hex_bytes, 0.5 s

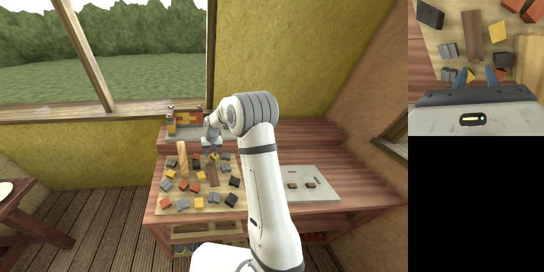R 41 617 582, 0 100 0, -99 0 -14, 40. Base. Head 8 39. Camera 753, 0 63 77, 100 0 0

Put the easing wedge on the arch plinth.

79D7DA91B8038147CDA30800800800800800
